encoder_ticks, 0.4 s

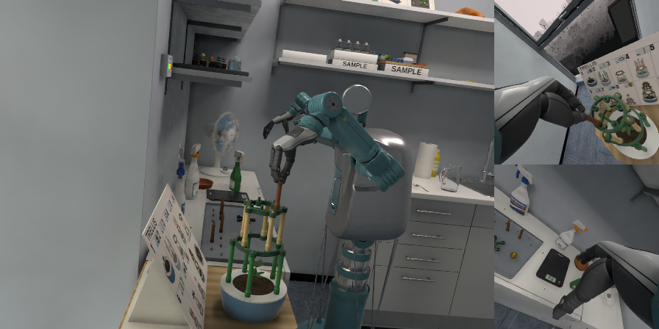R joints 86 66 -36 132 81 -107 55, 409 -292 346, 0 0 -100, 100 0 0, 96, tips 15 -12 123, 21 106 124, 4 106 125. L joints 93 89 -45 76 61 -92 22, 392 705 376, 3 3 -100, -70 -72 -4, 0, tips 16 -39 125, 21 -54 125, 4 -51 123. Torso joints 283. Base. Camera 420 1710 607, 6 -98 -20, -99 -8 12
3026,2800,1636,3545,2967,831,2676,96,15,-12,123,21,106,124,4,106,125,3105,3061,1533,2907,2740,1003,2297,0,16,-39,125,21,-54,125,4,-51,123,283,0,0,2048

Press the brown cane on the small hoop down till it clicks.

3028,2798,1637,3544,2968,830,2676,96,15,-12,123,21,106,124,4,106,125,3113,3050,1542,2899,2729,986,2290,0,16,-45,123,21,-52,125,4,-51,125,283,0,0,2048
